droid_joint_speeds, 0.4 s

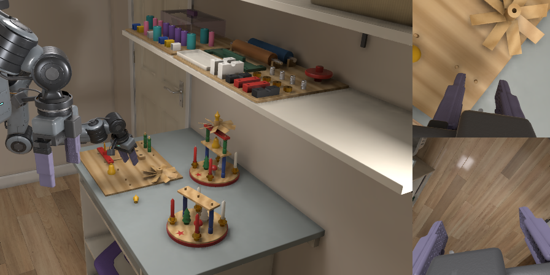R joints 141 -7 133 76 73 57 -148, 541 -374 582, 0 0 -100, 0 -100 0, 94. L joints -17 9 25 114 22 -86 29, 324 534 129, 15 35 -92, 94 -33 2, 40. Torso joints 688. Base. Camera 1002 -1143 1043, -19 89 -41, 97 22 4

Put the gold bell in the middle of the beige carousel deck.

[0.00, 0.00, 0.00, 0.00, 0.00, 0.00, 0.00, 0.00, -0.23, 0.06, 0.08, -0.05, 0.32, 0.08, 0.36, 0.57, 0.000, 0.000, 0.000, 0.000]
